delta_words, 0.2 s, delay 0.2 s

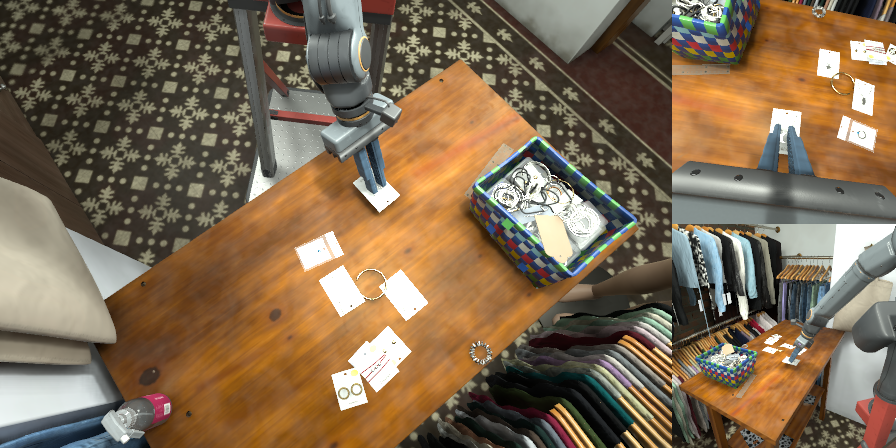R 82 718 322, 28 90 -34, -77 0 -64, 13. Camera 768, 0 95 31, 100 0 0

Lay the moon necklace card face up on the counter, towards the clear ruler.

R right 16 down 26 away 45 tipaway 1 ccw 2 close 2
